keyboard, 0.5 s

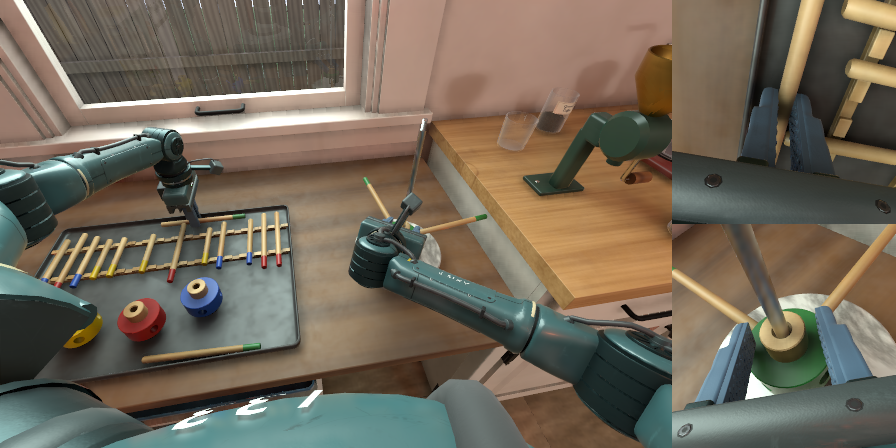R 136 453 443, 40 47 79, 89 1 -45, 46. L -345 531 546, -1 100 0, 16 1 -99, 11. Base. Head 21 45. Camera 555, 0 71 71, 100 0 0

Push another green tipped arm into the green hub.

R> q20 L> d32 r50 s15 k1 e19 x11
